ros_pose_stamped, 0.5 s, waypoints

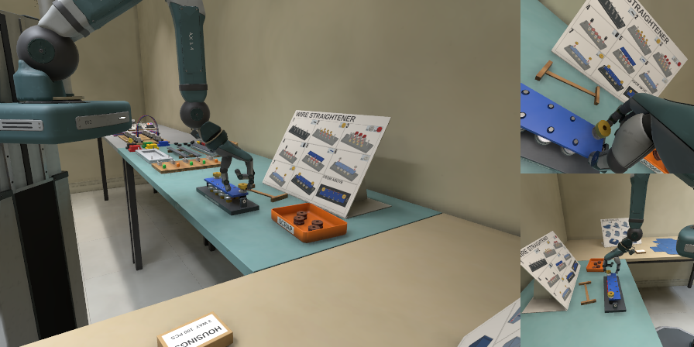R 435 201 71, 0 0 -100, 90 44 1, 28, tips 15 18 124, 15 79 126, 7 43 74. Base. Camera 631 -689 331, -14 96 -24, 99 15 0
pose: {position: {x: 0.4347, y: 0.2011, z: 0.0712}, orientation: {x: 0.529, y: 0.849, z: 0.002, w: 0.001}}
gripper: {position: 0.0282}
thumb: {thumb_x: 0.0148, thumb_y: 0.0180, thumb_z: 0.1245}
index: {index_x: 0.0150, index_y: 0.0790, index_z: 0.1256}
middle: {middle_x: 0.0066, middle_y: 0.0434, middle_z: 0.0741}
base: {forward: 0.0000, left: 0.0000, turn_left: 0.000}

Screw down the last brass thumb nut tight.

pose: {position: {x: 0.4172, y: 0.1857, z: 0.0703}, orientation: {x: 0.536, y: 0.844, z: 0.002, w: 0.001}}
gripper: {position: 0.0246}
thumb: {thumb_x: 0.0149, thumb_y: 0.0181, thumb_z: 0.1245}
index: {index_x: 0.0149, index_y: 0.0717, index_z: 0.1247}
middle: {middle_x: 0.0066, middle_y: 0.0433, middle_z: 0.0737}
